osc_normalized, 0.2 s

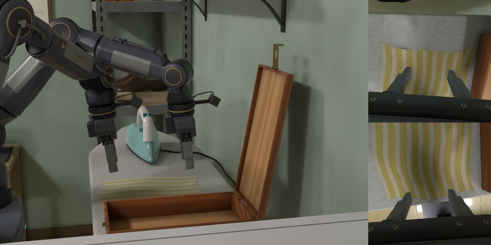R 401 78 975, 14 -1 -99, -6 -100 0, 70. L 590 66 975, 10 -1 -99, -7 -100 0, 70. Base. Camera 333 -1200 1371, 19 96 -23, 98 -19 -1

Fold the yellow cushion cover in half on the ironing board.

[-0.008, 0.017, -0.165, 0.006, 0.028, 0.000, -0.27, -0.009, 0.017, -0.167, 0.001, 0.014, 0.000, -0.27, 0.000, 0.000, 0.000]
